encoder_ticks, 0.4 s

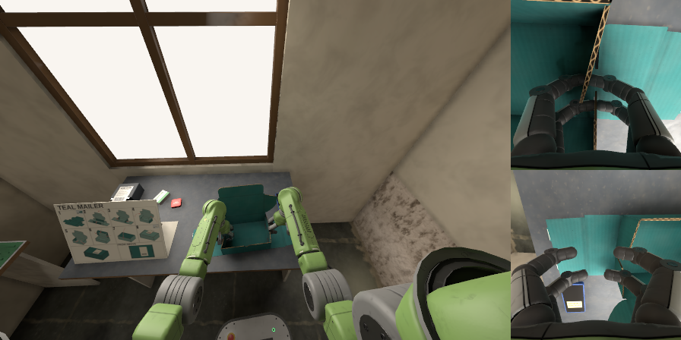R joints 0 -19 63 48 40 -114 -53, 476 -188 80, 0 5 -100, -1 100 5, 47, tips 19 -32 133, 18 31 131, -18 19 130, -18 -20 130. L joints -13 1 38 45 32 -102 -45, 506 97 12, -1 -1 -100, -1 100 -1, 0, tips 21 -5 134, 18 -20 141, -18 -7 129, -18 8 129. Torso joints 798. Base. Camera 110 -13 868, 70 -10 -70, -14 -99 0
2051,1835,2768,2599,2506,753,1444,47,19,-32,133,18,31,131,-18,19,130,-18,-20,130,1903,2065,2478,2561,2416,888,1532,0,21,-5,134,18,-20,141,-18,-7,129,-18,8,129,798,0,0,2048

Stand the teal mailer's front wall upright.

2172,1977,2613,2520,2469,868,1262,44,19,-30,131,18,30,130,-18,30,131,-18,-29,131,1901,2071,2461,2552,2402,903,1527,0,20,-15,126,18,-8,139,-18,0,126,-18,1,126,797,0,0,2048
